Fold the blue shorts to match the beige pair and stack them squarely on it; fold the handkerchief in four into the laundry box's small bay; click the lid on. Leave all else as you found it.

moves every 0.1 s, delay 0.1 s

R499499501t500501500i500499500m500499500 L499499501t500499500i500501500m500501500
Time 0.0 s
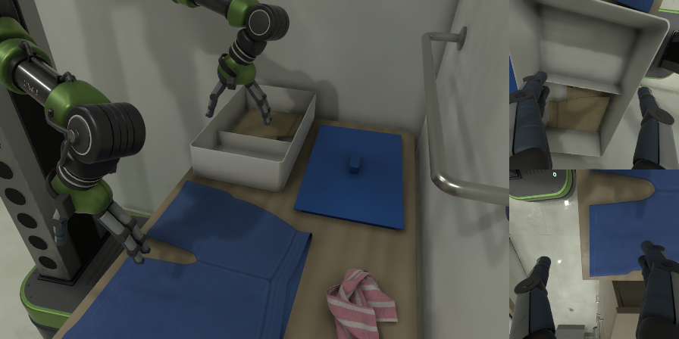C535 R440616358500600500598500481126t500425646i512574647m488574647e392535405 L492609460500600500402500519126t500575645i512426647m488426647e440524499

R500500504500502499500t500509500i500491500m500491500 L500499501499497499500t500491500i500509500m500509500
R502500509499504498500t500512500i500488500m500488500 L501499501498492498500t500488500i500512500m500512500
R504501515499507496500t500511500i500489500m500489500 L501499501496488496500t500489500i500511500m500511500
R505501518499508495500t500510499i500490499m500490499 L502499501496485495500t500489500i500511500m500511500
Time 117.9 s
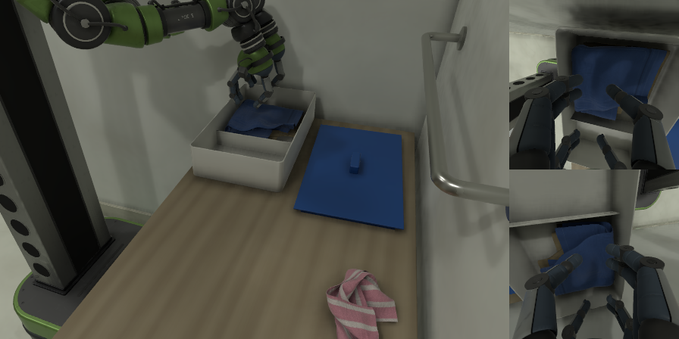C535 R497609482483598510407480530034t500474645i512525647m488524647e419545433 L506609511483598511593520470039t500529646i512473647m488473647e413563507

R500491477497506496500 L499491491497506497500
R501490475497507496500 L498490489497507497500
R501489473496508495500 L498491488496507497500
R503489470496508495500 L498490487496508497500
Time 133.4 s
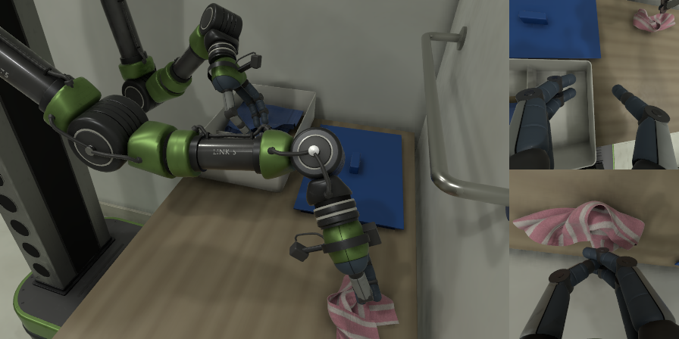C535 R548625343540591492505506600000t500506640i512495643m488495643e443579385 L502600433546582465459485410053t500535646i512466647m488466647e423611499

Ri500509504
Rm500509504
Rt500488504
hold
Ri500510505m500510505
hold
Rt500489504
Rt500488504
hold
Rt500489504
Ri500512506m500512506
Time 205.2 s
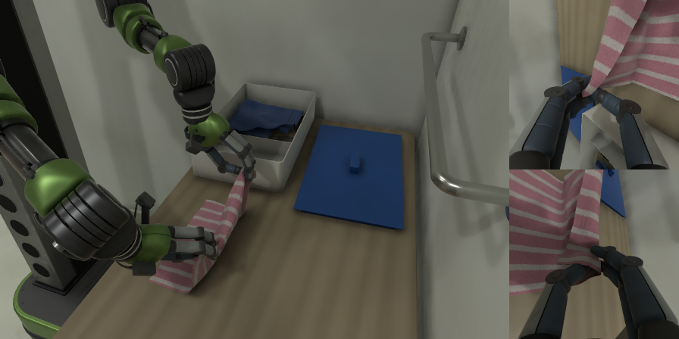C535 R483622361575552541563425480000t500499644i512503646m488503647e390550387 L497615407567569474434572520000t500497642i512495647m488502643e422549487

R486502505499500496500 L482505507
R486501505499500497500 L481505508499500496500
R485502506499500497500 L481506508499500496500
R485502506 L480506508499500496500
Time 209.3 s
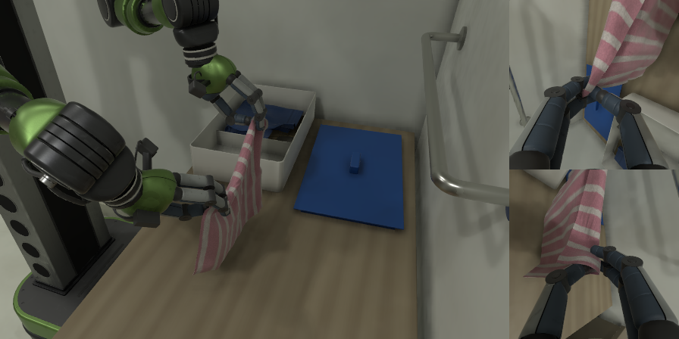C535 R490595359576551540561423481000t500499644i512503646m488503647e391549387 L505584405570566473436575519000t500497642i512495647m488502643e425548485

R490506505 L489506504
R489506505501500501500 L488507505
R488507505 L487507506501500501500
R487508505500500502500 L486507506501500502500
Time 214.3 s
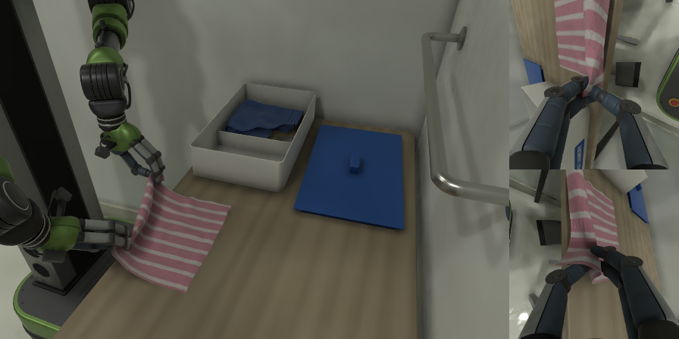C535 R440631374572556542567429479000t500499644i512503646m488503647e367552411 L446629423560576476427565522000t500497642i512495647m488502643e406552514

R499500500
L500499500
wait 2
R497500501 L496502502
R494501502 L494504503
R491502503 L492506504
R491503504 L492507504500500501500
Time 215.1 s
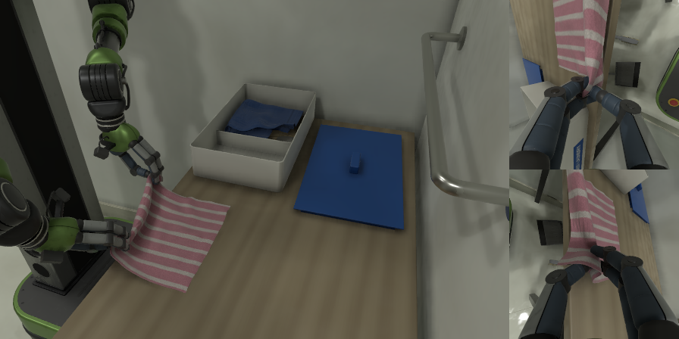C535 R439632374572556542567429479000t500499644i512503646m488503647e366552411 L444631424560576476427565522000t500497642i512495647m488502643e406552514

R493504503 L492509504
R494505503 L493510504
R496506502 L494511503
R497507501 L495511502500501500500
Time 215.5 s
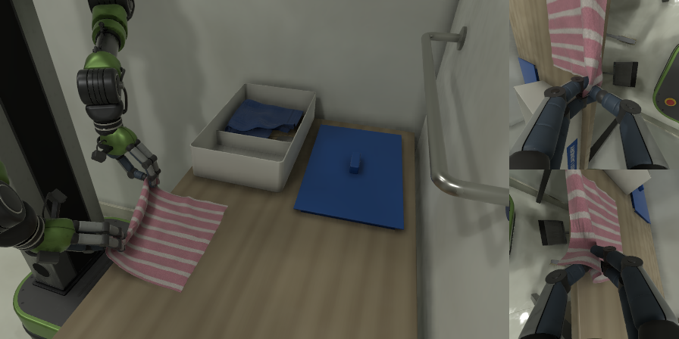C535 R437634375572556542567429479000t500499644i512503646m488503647e366552412 L442634425560577476427564522000t500497642i512495647m488502643e406552514

R498507501 L496511501
R498507501 L498510501
L499507501
hold
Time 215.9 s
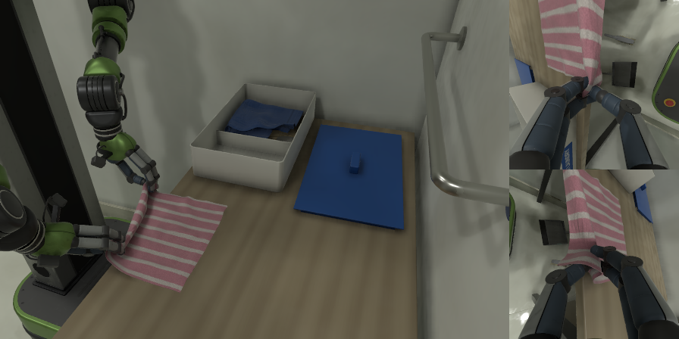C535 R436636375572556542567429479000t500499644i512503646m488503647e367552412 L441638425560577476427564523000t500497642i512495647m488502643e407552513

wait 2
Ri500475484m500472482 Lt500474481i500528483m500518489
Rt500519487i500484490m500482489 Lt500485489i500518489m500509494
Rt500496498i500503498m500503497 Lt500507500i500499497m500490501
Rt500479501i500517500m500517499 Lt500523503i500485499m500479503
Rt500476503i500520501m500520500 Lt500527504i500482500m500478503
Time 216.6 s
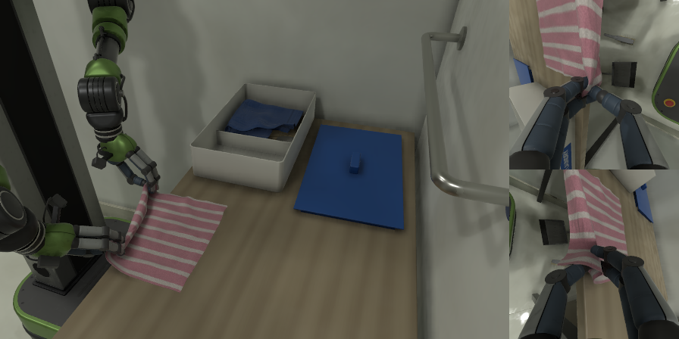C535 R436636375572556542567429479000t500499642i512505645m488503646e367552412 L441638425560577476427564523000t500498641i512494646m488498643e407552513

Rt500474504i500519501m500522501 Lt500530505i500481501
Rt500490501i500508500m500510500 Lt500513501i500491500
Rt500498500i500502500m500503500 Lt500503500i500498500
Rt500502500i500498500m500499500 Lt500497500
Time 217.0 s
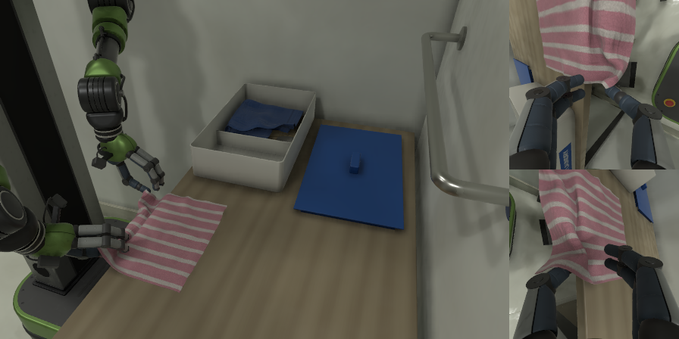C535 R436636375571556542568429479033t500474645i512524646m488524646e367552412 L441638425560577476427564523032t500526645i512476646m488479647e407552513

Rt500502500 Li500502500
R500500500
R498500496 L500499504
R495501491 L501499508
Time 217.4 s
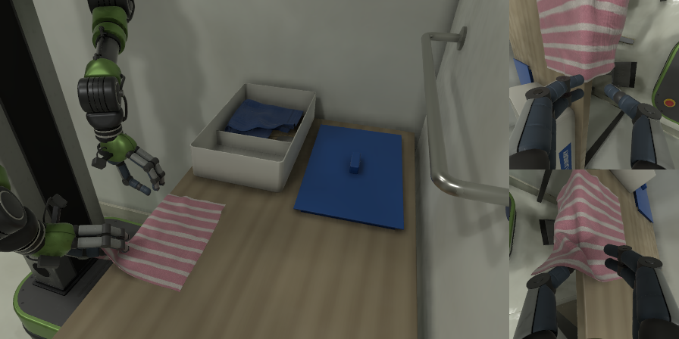C535 R436636375571556542568429479029t500476645i512522646m488523646e367552411 L441638425560577476427564523029t500523645i512478646m488478647e407552514

R493501487 L502500512
R493501485 L503500513
R493500483 L503500513
R492500483500500501500 L503499513500500501500
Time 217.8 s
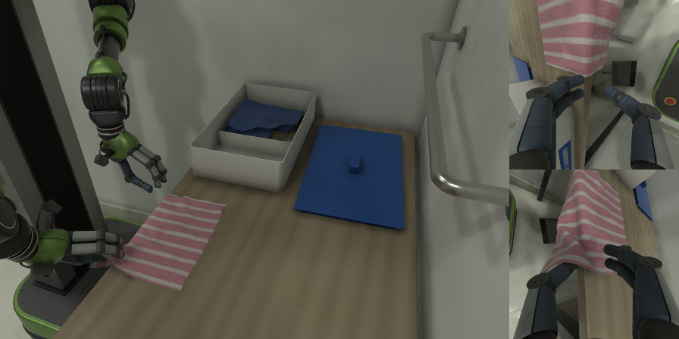C535 R434637370572556542567429479029t500476645i512522646m488523646e369552409 L442638429559577476427564523028t500523645i512478646m488478647e406552517

R492499483500501502500 L503497513
R492498483499501503500 L503496512501500502500
R493498485499502503500 L502495510
R494498487 L502495508501499502500
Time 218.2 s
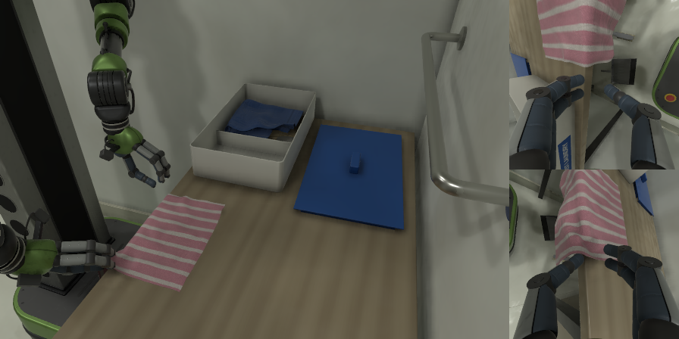C535 R432637364571557541569431479029t500476645i512522646m488523646e371552406 L443637433558578476426563523028t500523645i512478646m488478647e404551520

R496498491499501502500 L501497506
hold
hold
R500499501500500500500
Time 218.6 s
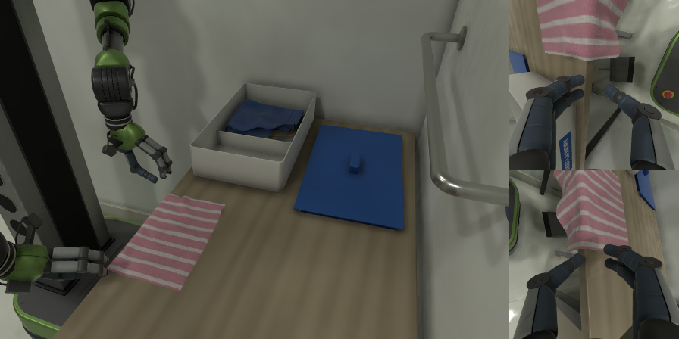C535 R431636361570559540570432479029t500476645i512522646m488523646e371552405 L443636434557579477424561523028t500523645i512478646m488478647e404551521

hold
L500499501
R499495500e500496500 L500495501e500495501
R499489500e500489500 L500489501e500489501
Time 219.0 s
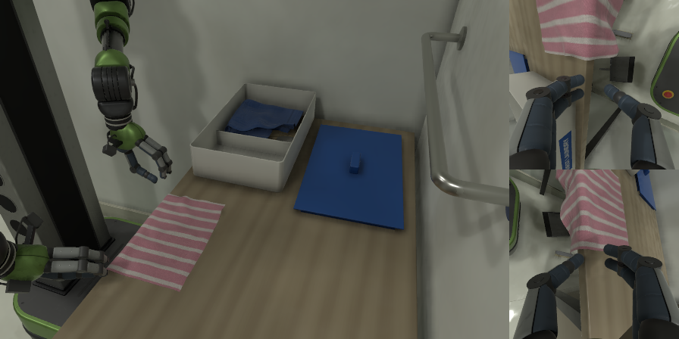C535 R431636361570559540570432479029t500476645i512522646m488523646e371552405 L443636434557579477425561523028t500523645i512478646m488478647e404551521

R499483500e500483500 L500483500e500483500
R500484501e500483500 L500484500e500483500
R500490501
L499496501
